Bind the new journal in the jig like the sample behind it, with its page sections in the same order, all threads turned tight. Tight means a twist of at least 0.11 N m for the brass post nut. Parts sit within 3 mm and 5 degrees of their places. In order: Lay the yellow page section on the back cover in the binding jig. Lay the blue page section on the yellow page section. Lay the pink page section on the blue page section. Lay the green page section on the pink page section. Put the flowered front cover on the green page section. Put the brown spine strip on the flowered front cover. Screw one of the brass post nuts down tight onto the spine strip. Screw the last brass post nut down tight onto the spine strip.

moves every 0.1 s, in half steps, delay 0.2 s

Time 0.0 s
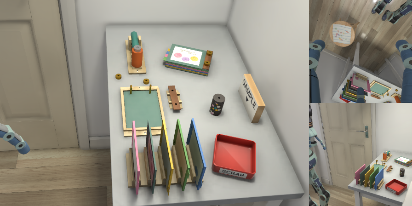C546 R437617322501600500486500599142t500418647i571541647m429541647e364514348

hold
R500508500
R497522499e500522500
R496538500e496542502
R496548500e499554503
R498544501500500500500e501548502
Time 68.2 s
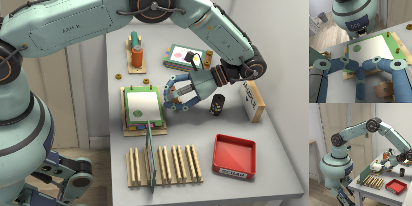C546 R519672422415550487527565571010t500488632i511506633m488507644e503590420

R502492499502500499500m499501501
hold
hold
R496492493504498491500m500500492
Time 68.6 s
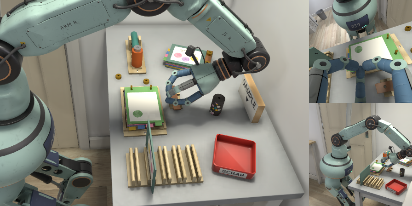C546 R520668421417554487530563571009t500488632i511506633m489506646e501585420

R490484482510496481500m499501489
R480474468519490467500m500500488
R474466457525486457500
R471458450526482452500
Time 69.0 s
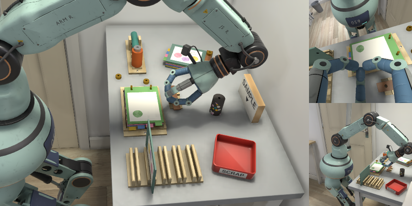C546 R519666420421560488533558574008t500488632i511506633m490506639e497579418

R470460445523480449500
R473464437518482449500
R474468427515486448500
R478474417512490450500
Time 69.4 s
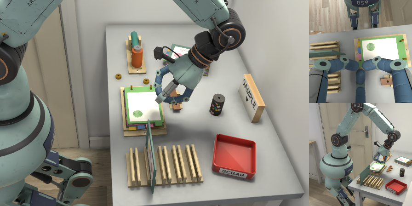C546 R513658407453588493539527588008t500488632i511506633m490506632e477554412

R479480407507492451500
R483488402506496456500
R490494401506500460500
R497504411503500469500
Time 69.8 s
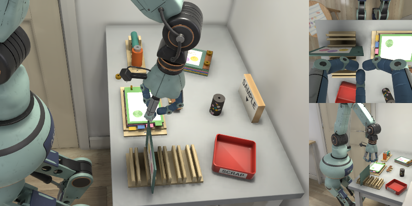C546 R509653389490599499538505592008t500488632i511506633m490506632e452539407

R500512429501500477500
R504512452500500484500
R504508473500500491500
R502506487
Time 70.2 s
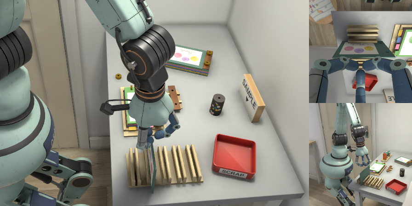C546 R509654371512599502538494592008t500488632i511506633m490506632e444536404

hold
R500500500
hold
Rm507496502
Rm503498504
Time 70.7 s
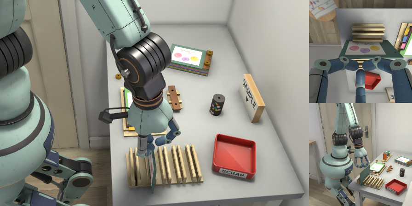C546 R509655368514599502538493592008t500488632i511506633m490506632e445536403

Rm501499504
Rm497502506
Rm496502506
Rm496503506
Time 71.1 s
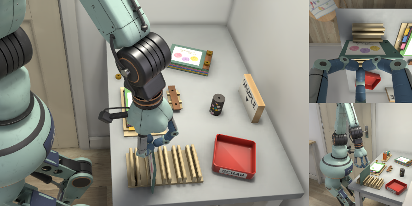C546 R509655368514599502538493592006t500488632i511506633m493504636e445536403

Rm495503505
Rm495503505
hold
hold
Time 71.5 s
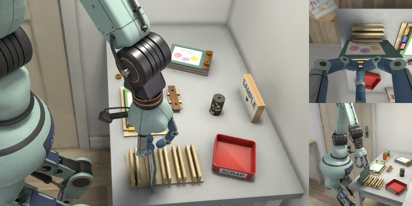C546 R509655368514599502538493592010t500488632i511506633m487508644e445536403

R500506500
R498512501
R497520504
R497524504
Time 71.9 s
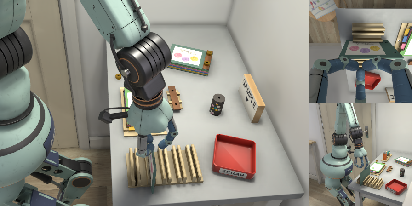C546 R509655368514599502538493592013t500488632i511506633m484510647e445537403

R498526501
R500528500
R503526501
R503522501
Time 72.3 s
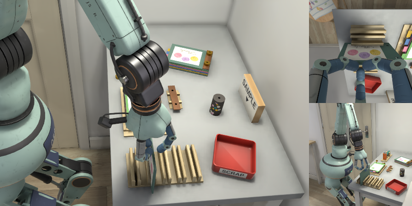C546 R509661369514599502538493592013t500488632i511506633m483510647e448538402

R503518501
R502510499
R500504500
hold
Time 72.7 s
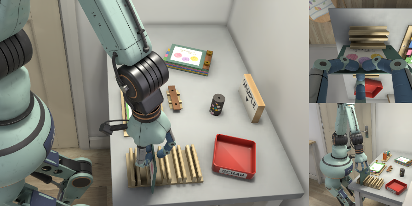C546 R509666369514599502538493592013t500488632i511506633m483510647e452539400

hold
hold
Rm513492496
hold
Rm512493496
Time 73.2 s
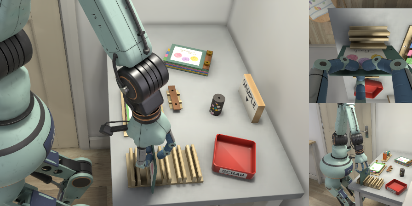C546 R509666369514599502538493592013t500488632i511506633m484510647e452539400

Rm510494496
Rm514492494
Rm515492492
Rm517491490
Rm518491488
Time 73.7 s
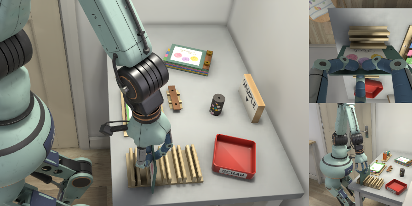C546 R509666369514599502538493592007t500487633i511506633m492504646e452539400

Rm519491487
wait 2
R500494500501500497500
R500484500501500490500
R500466500501500486500
R498452505502500483500
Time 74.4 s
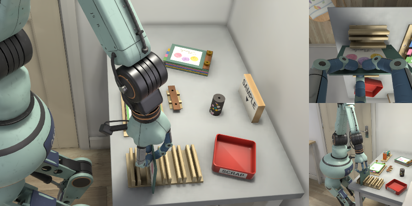C546 R509665369516599502538492592007t500486633i512506633m493503646e451539400

R497440520
R496434534500498504500
R498440560498498517500m506496495
R499448582498500526500m507495493
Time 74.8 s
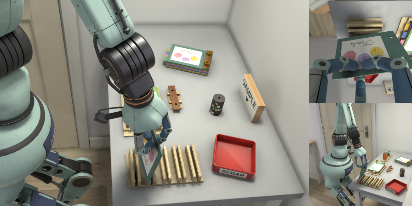C546 R509654372525597503537488592006t500487632i513504633m495504646e442535405

R499460594497500531500m508494493
R500474598495500537500m510492491
R503494594494500544500m514490489
R507510585494500549500m516488487
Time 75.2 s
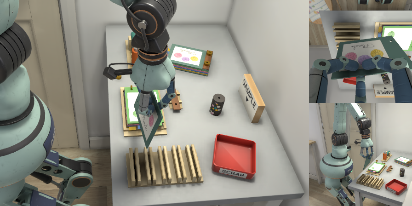C546 R508643390505600500539498592006t500487632i513505633m494504645e434534409

R510526574496502552500
R514540563497506554500
R518556545498512551500
R523570533499518553500
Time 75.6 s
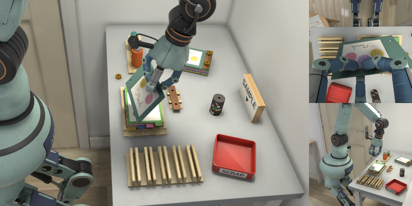C546 R509646407469595496537516591006t500487632i513504633m494503645e452539410

R528578521498522551500
R527580513496522548500
R522570506497518540500
R518556504497516533500
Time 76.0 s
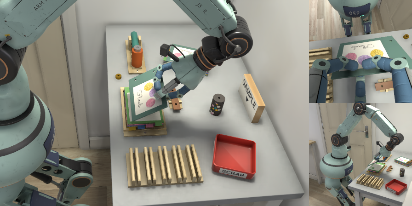C546 R513661414434575501540533585006t500487632i513504633m494503645e482558412

R513538502498510522500
R506524503498506513500
hold
R500502500
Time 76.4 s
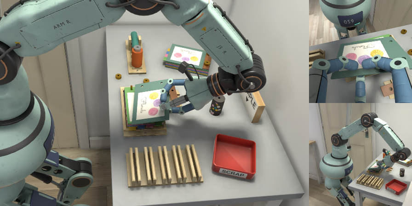C546 R517672415420559507540544581006t500487632i513504633m494503645e498580410

hold
hold
R503502501497498504500
R504504503495494507500
R507504505491490514500
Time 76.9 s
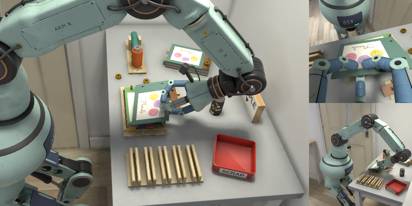C546 R517672415419558508540545580006t500487632i513504633m494503645e500582410

R510506506490488519500
R511510508488486520500
R508508507487486518500
R506506506490488515500
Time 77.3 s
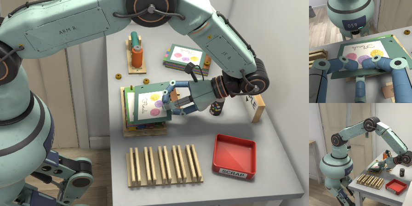C546 R518673416414550499530553579006t500487632i513504633m494503645e503589413

R504504503494492510500
hold
R500500500
hold
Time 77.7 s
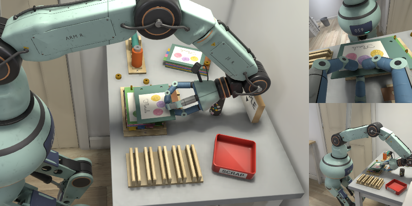C546 R519674417409540488517561577006t500487632i513504633m494503645e506599417

hold
R497500504
R494500506498500501500
R487498509496500502500
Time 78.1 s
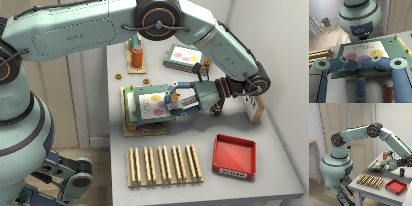C546 R519674417409539488516561577006t500487632i513504633m494503645e506599417

R482498512496500505500
R479498516496500505500
R479500516496500505500
R481500515497500504500
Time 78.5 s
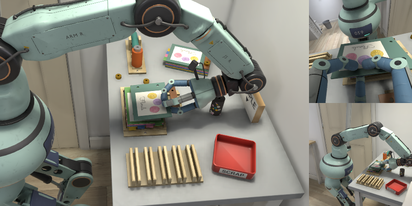C546 R516674419408537487515564576006t500487632i513504633m494503645e506598419

R483500511497500504500
R490502507
R496506505
R498508501
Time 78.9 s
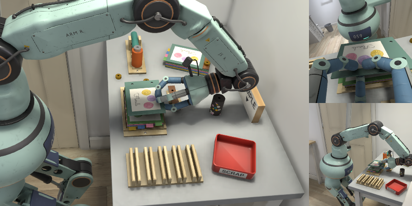C546 R512674422407534486513566574006t500487632i513504633m494503645e505596421

R500508500
R502506499
R500504500
R499504498498500501500m505497497
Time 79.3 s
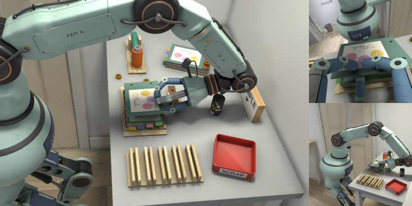C546 R512675423407534486513566574006t500487632i513504633m494503645e505597421

R501502497497500499500m508496495
R502502499497502499500m511495493
R501504502496502500500m514492491
Rm517491488
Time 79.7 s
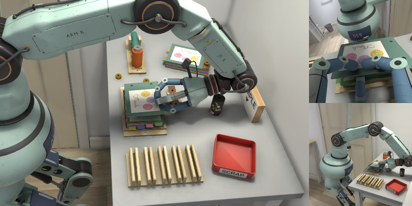C546 R512676422407535486514567573006t500487633i513504633m494504645e505598421

R499502503498500501500m517490487
R499502503498500501500
R496502502497500499500
R496502500497500499500
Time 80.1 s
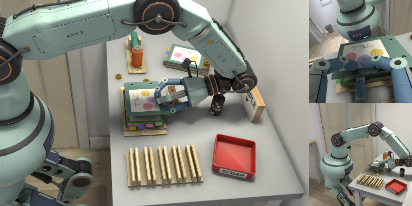C546 R512676423407534485514569571006t500486633i513503633m495503645e505598422

R497502499496500502500
R499502498496500502500
R499502498497500499500
R500502500497500499500
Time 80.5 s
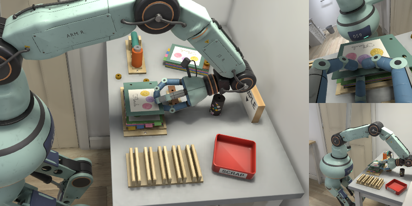C546 R512676423407534485514570570006t500486633i514503633m495503645e505598422

hold
R500502500498500501500
R500502500
hold
hold
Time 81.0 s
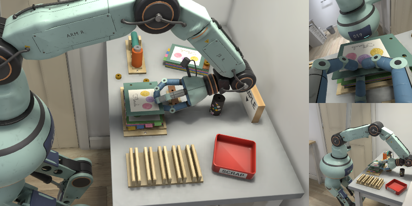C546 R512676423407534484515571569006t500486633i514503633m495503645e505598422

R502502499500500500500
R502500499501500497500
R501500497503500496500
R501500497503500496500
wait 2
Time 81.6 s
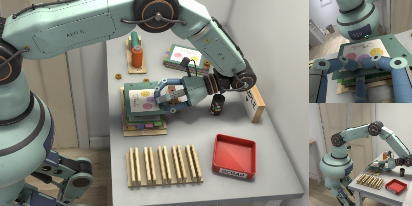C546 R512676423408536484516571569006t500486633i514503633m495503645e505597422

hold
R502502499497500499500
hold
R503500501497500499500
R501500502
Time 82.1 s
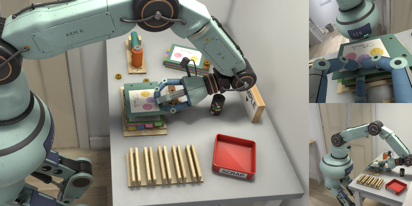C546 R512676422408537484517571569006t500486633i514503633m495503645e505596422

R499502503496500500500
hold
R498500501497500499500
R497500499497502499500
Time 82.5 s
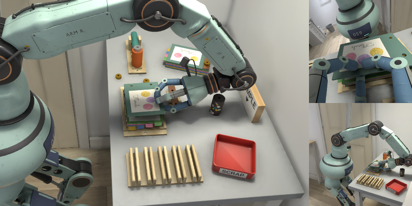C546 R512676423409537483517572567006t500486633i514503633m495503645e505596422

R497502499
R499502498498500501500
R500500500496500500500
hold
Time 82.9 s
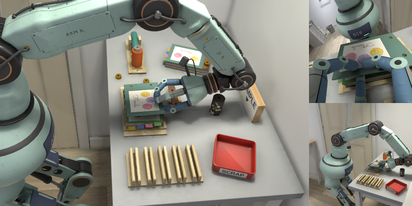C546 R512676423409537484518573566006t500486633i514503633m495503645e505596422

R500502500497500499500
R501502502
hold
hold
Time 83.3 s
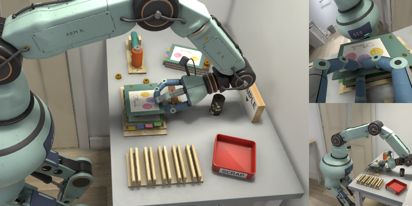C546 R512676423409537483518575564006t500486633i514503633m495503645e505596423

Rm492504501
Rm489506501
hold
Rm489508502
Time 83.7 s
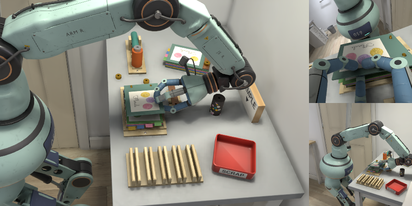C546 R512676423409537482518575564007t500487633i513503632m494503645e505596423

Rm486510504
Rm484513506
hold
Rm500502503
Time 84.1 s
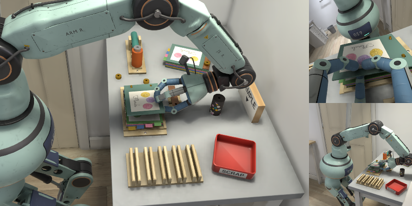C546 R512676423409537482519575564008t500488632i512504633m490504644e504596423

Rm503501502
Rm506500502
Rm504503502
Rm503504502
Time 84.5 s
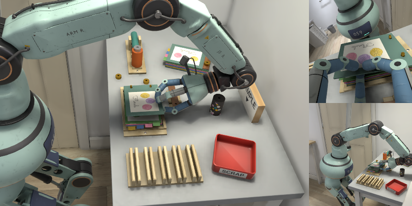C546 R513676423409538482519575563008t500488632i511506633m490505646e505596423

Rm500506500
R500500500500500500500m498506498
R506500499501500497500m493509499
R518498499502500495500m492507499
R525494500501500490500m490504500
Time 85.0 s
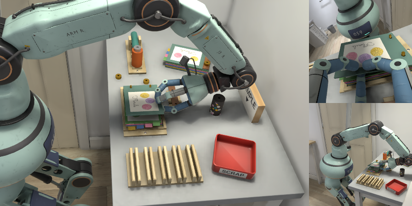C546 R513676423409538482519575563008t500488632i511506633m492507647e505596423

R525484500502500487500m492499500
R521474498502500487500m498493501
R516466496502500487500m505494501
R514462497501500488500m507496501
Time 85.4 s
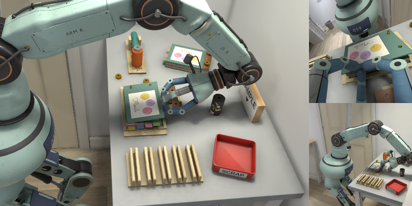C546 R518674423412544483524573564015t500488632i511506633m482512646e504595422

R510470497501500493500m506499500
R506482499500500496500
R502492499501500497500
hold
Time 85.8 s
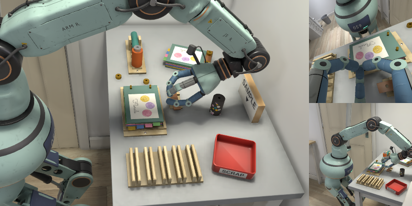C546 R521667422416551483530570565010t500488632i511506633m487506647e502588421

R500500500
hold
Rt500497501i503501500m500500492
R501498506505498493500t500485502i513507500m487508489
R502496512510496481500t500485501m485509491
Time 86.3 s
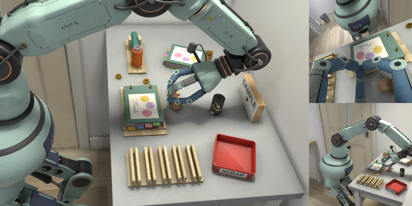C546 R521666422417552483531569565009t500488632i511506633m488507647e501587421

R502494521516492466500t500490500m489506493
R502492529521488455500t500497499
R504490532524486448500
R505490534525484445500
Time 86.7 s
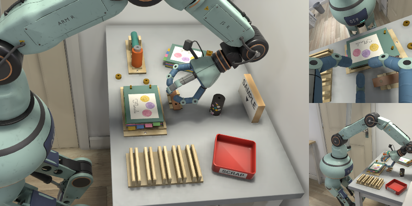C546 R522666425425565485537560571036t500473634i522513633m477513635e497578421

R505492534523482446500
R504494532519482447500
R504496532517482448500
R503498530515484451500
